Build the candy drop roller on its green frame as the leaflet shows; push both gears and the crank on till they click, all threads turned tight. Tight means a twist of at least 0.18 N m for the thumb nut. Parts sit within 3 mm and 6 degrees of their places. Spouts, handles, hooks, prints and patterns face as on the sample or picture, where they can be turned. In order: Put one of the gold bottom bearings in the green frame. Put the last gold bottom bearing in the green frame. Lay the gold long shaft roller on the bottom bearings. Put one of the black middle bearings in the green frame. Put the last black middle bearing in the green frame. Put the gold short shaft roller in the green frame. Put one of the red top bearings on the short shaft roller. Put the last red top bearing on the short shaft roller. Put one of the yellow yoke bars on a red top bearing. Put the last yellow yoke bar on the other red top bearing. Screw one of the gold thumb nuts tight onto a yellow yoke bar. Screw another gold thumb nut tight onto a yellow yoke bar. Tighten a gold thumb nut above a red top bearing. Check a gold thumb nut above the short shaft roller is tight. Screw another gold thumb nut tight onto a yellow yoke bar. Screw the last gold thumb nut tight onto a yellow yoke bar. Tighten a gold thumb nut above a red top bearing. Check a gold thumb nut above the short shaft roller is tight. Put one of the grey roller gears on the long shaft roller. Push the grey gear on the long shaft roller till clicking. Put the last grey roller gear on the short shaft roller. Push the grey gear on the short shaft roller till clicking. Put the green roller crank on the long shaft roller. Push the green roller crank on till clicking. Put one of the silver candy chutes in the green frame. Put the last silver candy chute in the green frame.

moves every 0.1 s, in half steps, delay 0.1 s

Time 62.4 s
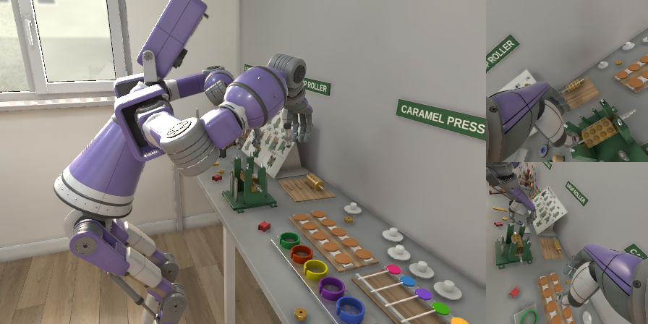C521 R533570479500600500550500587038t515520624i521573625m504573626r487574622e472555416 L503598556500600501408500462046t515484624i521423626m504423626r488422621e470546619

L469512616500474500500t500496500i500503500e426506581
L468516619500474500500t501487498i500508499m500504499
L467518617500476500500t500499500i500502500m500501500
L467522617501476502500i500498500
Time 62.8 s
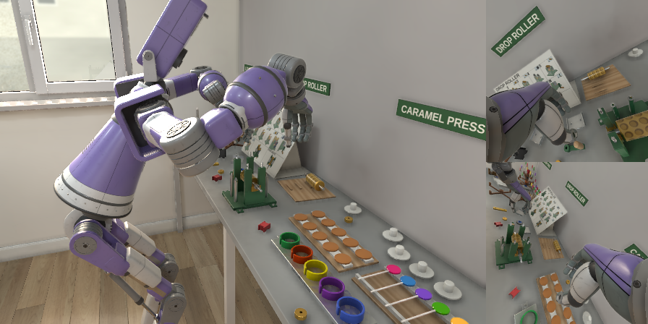C521 R533570479500600500550500587038t515520624i521573625m504573626r487574622e472555416 L497601580500600500416500446032t516475623i521429625m504427625r488425622e455547636

L466526621501474502500t499506501m500498500e395520561
L468528619502474499500m500499500
L468528619502474499500
L469532616500474500500
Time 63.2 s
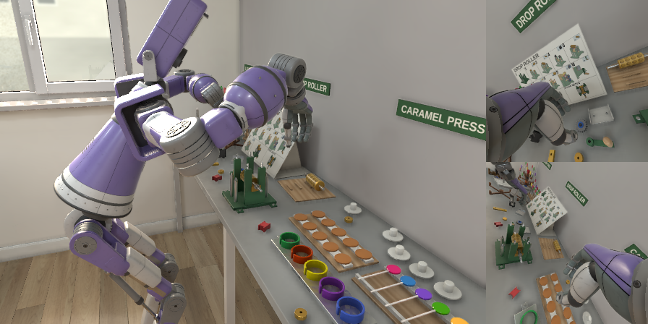C521 R533570479500600500550500587038t515520624i521573625m504573626r487574622e472555416 L491606605500600501427500432039t515480624i521426625m504426625r488425622e433552649

L470532614500476500500
L470532614500476500500
L468534619502474499500
L467534617502474499500
